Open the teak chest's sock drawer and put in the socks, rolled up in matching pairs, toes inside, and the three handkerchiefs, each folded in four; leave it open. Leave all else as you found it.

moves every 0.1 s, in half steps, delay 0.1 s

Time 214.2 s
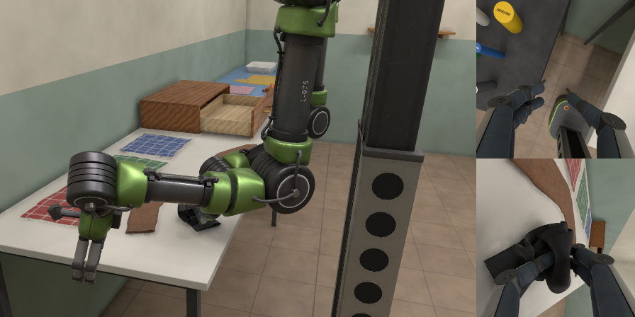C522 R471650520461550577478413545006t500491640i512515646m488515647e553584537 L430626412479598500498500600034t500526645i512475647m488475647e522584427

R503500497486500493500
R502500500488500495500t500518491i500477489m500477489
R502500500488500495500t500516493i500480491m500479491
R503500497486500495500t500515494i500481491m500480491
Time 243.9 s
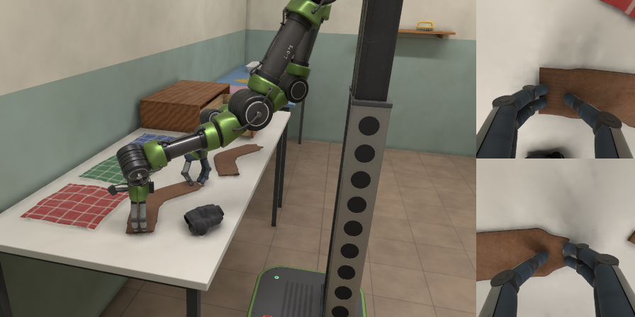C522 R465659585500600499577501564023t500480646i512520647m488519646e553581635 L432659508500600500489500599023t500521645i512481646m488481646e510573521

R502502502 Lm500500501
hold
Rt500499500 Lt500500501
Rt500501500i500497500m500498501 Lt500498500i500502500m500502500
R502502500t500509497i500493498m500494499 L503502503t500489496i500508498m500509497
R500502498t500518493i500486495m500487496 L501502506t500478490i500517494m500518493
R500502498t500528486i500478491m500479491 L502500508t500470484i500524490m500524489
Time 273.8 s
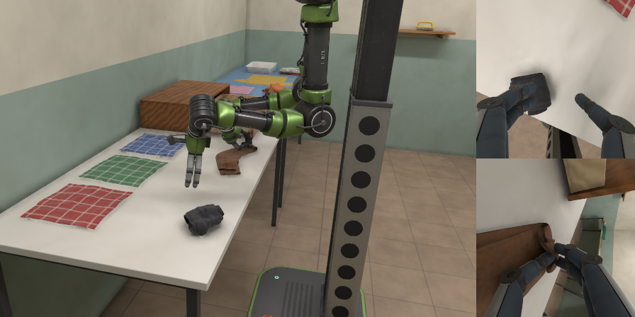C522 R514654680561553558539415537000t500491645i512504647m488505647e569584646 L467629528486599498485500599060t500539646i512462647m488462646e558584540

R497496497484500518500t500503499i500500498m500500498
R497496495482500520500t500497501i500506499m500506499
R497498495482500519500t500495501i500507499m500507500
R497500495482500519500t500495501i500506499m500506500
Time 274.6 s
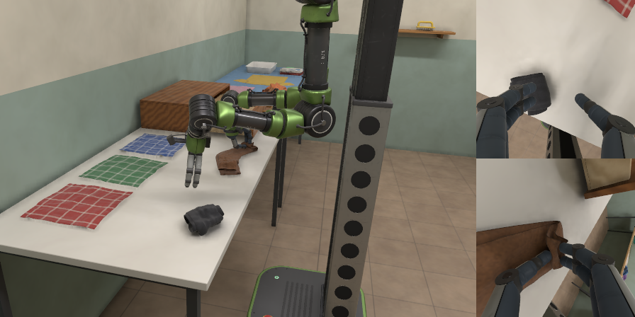C522 R512654678548575546554434552012t500485645i512514646m488514646e577584645 L467629528487599498485500599060t500539646i512462647m488462646e558584540

R497502497474500529500t500499500
R497502497472500531500t500498500i500501500
R497502497472500531500i500501500m500501500
R499502496470500531500t500498500i500502500m500502500
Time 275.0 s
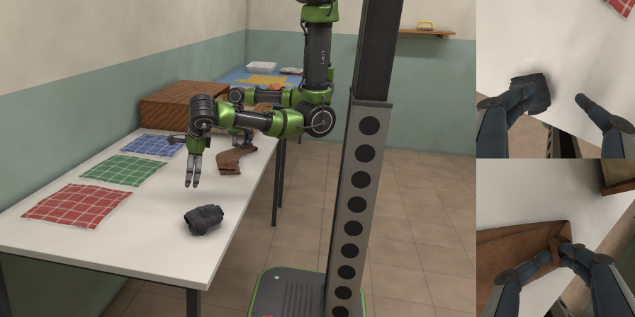C522 R511655677534588533564452561015t500483645i512515647m488515646e583584642 L467629528486599498485500599060t500539646i512462647m488462646e558584540

R500500498470500531500
R502500498470500531500i500502500m500502500
R500500500470500531500t500499500
R500502498471500533500t500498500i500502500m500502500
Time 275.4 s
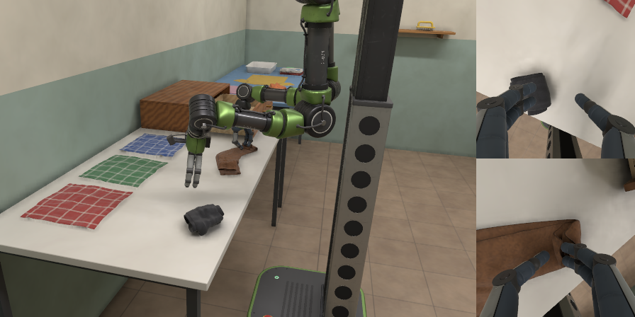C522 R510655676518597517570476567018t500482645i512517647m488517646e587583639 L467629528487599498485500599060t500539646i512462647m488462646e558584540

R500502498469500534500i500501500m500501500
R500500498470500531500t500498500i500502500m500502500
R502492500479500523500
R502484502t500498500i500503500m500503500
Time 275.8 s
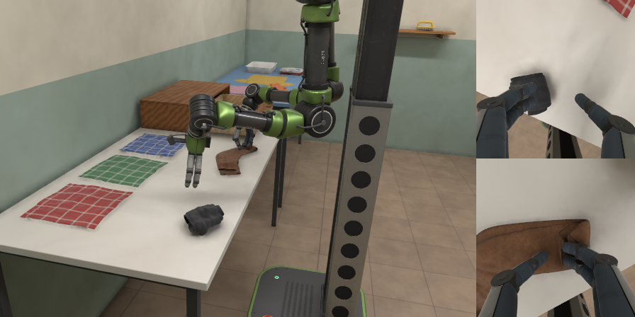C522 R509656676499600499572501569022t500480646i512519647m488519646e587582635 L467629528486599498485500599060t500539646i512462647m488462646e558584540

R504476501t500498500i500502500m500502500
R505474503500500500500t500497500i500503500m500503500
R510474508500500500500
R518476514497500503500t500497500i500502500m500503500
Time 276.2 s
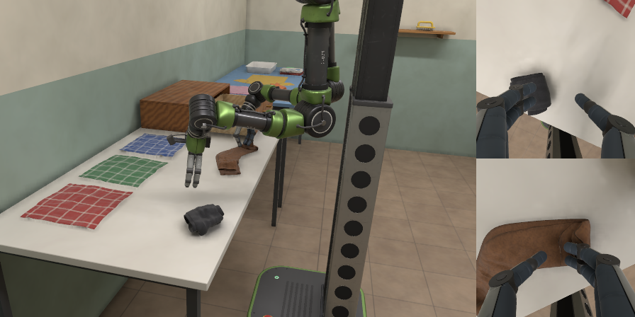C522 R510652676496600496572505569027t500477646i512521647m488521647e587582633 L467629528486599498485500599060t500539646i512462647m488462646e558584540

R521476520495500505500m500502500
R525478521495500505500t500498500i500502500m500502500
R526478523495500505500i500502500
R523478521495500505500m500501500
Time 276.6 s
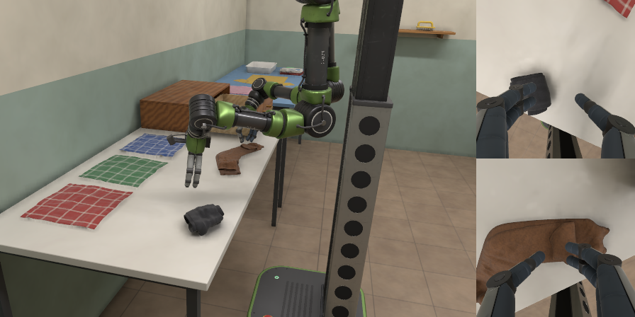C522 R513648679493600494572509569032t500475646i512523647m488524647e587582632 L467629528487599498485500599060t500539646i512462647m488462646e558584540

R518484516
hold
hold
hold
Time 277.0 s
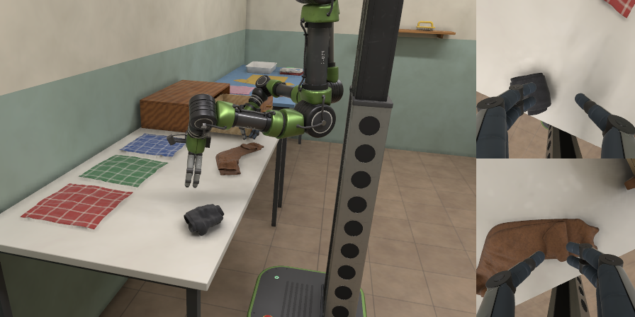C522 R516646682491599492572512569033t500475646i512525647m488524647e586582631 L467629528486599498485500599060t500539646i512462647m488462646e558584540

hold
R508500506
R515500513i500499500m500499500
R524502525
R534504533t500501500
R540510540502500498500i500499500
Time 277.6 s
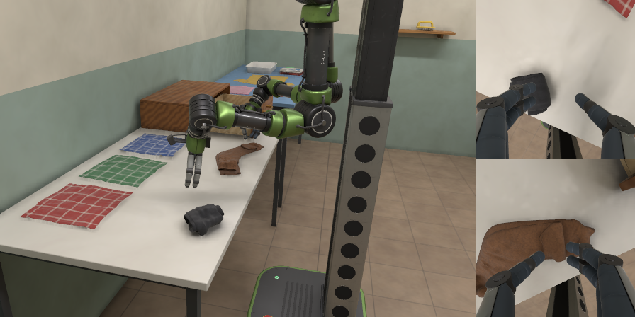C522 R517646683491599492572512569032t500475646i512524647m488524647e585582631 L467629528486599498485500599060t500539646i512462647m488462646e558584540

R547516543
R544526541503500497500
R541536538503500497500
R531546528503500495500
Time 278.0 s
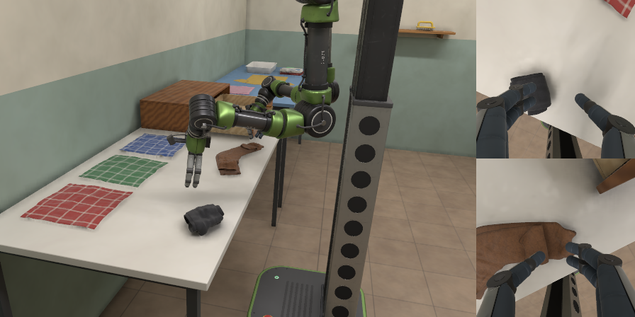C522 R524649690492599493572511569031t500475646i512523647m488524647e582583631 L467629528486599498485500599060t500539646i512462647m488462646e558584540

R520548518505500495500
R512544508505500495500
R505534503
R502520502
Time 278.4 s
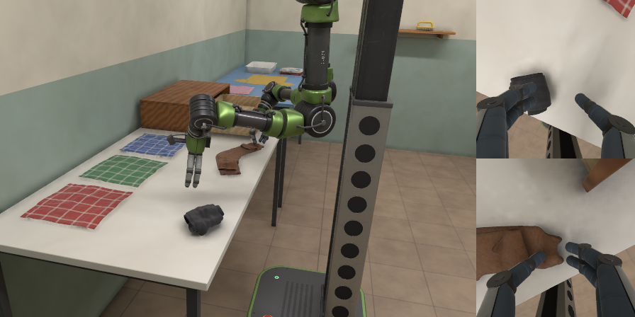C522 R528656694495600495572507569031t500475646i512523647m488524647e580583633 L467629528486599498485500599060t500539646i512462647m488462646e558584540

hold
R502502500
hold
R502502500500500500500
Ri500501500
R500502498t500503499i500498500m500499500
